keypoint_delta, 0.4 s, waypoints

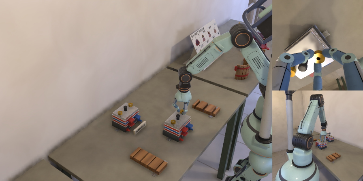R 245 1138 1418, -1 100 0, 96 1 -27, 22, tips 0 -17 146, 17 10 146, -17 10 146. Base. Camera 1269, -1 57 82, 100 2 0

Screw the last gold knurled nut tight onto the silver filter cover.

R500509500514499496486499504t500513495i484492492m516490491 B500500500
